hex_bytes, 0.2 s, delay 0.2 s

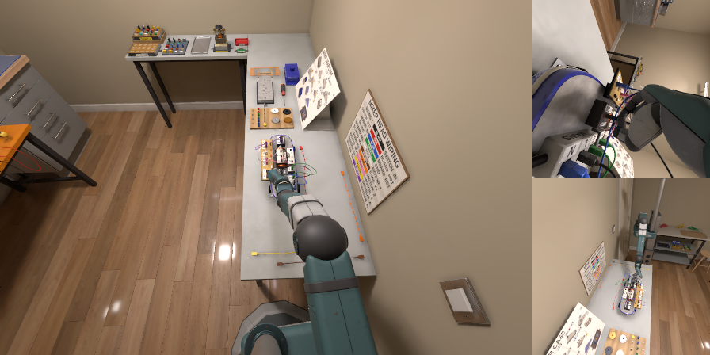R 77 812 537, 48 54 69, -82 -1 58, 0, tips 17 45 106, 19 55 108, 6 45 62. Base. Head 82 58. Camera 931, 0 85 53, 100 0 0

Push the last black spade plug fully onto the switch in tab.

8237FB811800800800FFF8008008008008008008008008008008007FD800800
